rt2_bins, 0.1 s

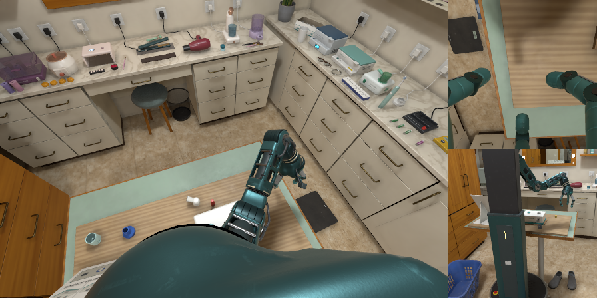R 335 -390 176, 0 0 -100, 61 79 0, 72, tips 0 -51 153, 35 20 153, -36 21 153. Base. Head -24 55. Camera 96 -29 903, 52 -23 -82, -40 -92 0

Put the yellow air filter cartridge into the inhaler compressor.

0 142 140 117 129 128 140 152 128 132 128 126 127 128 130 127 128 128 128 128 128 128
